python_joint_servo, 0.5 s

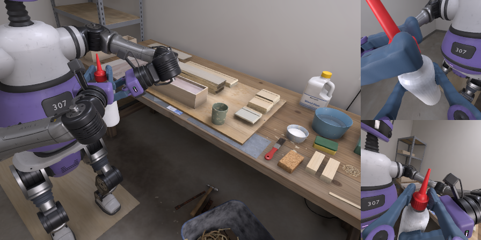R joints 78 10 -59 60 -20 94 -72, 458 33 434, -74 67 7, 67 74 0, 26. L joints 79 27 -62 80 138 -87 -66, 456 25 356, -53 -74 -41, -81 58 0, 43. Torso joints 241. Camera 1005 -272 721, -51 62 -60, 75 66 5
right.servo_j([1.369, 0.181, -1.034, 1.050, -0.341, 1.633, -1.251])
right.gripper.move(0.026)
left.servo_j([1.380, 0.463, -1.082, 1.393, 2.413, -1.527, -1.153])
left.gripper.move(0.043)
torso.move(0.241)

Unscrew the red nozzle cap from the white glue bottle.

right.servo_j([1.422, 0.064, -1.039, 0.857, -0.311, 1.848, -1.256])
right.gripper.move(0.000)
left.servo_j([1.405, 0.378, -1.085, 1.264, 2.431, -1.687, -1.237])
left.gripper.move(0.037)
